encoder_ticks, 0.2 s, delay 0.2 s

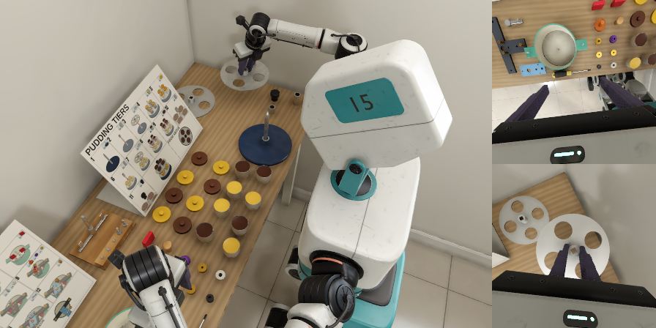R joints 109 66 -106 73 -97 78 -137, 561 -553 143, 28 -20 -94, -58 -81 0, 26. L joints 130 75 -98 110 112 -115 39, 346 379 261, 0 0 -100, 0 -100 0, 128. Torso joints 300. Base. Camera 110 541 1123, 22 -55 -80, -92 -38 1
3287,2796,840,2881,949,2941,493,26,3527,2903,937,3305,3319,737,2497,128,300,0,0,2048

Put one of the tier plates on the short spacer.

3374,2848,880,3074,940,3080,612,1,3528,2904,938,3304,3319,737,2497,128,300,0,0,2048
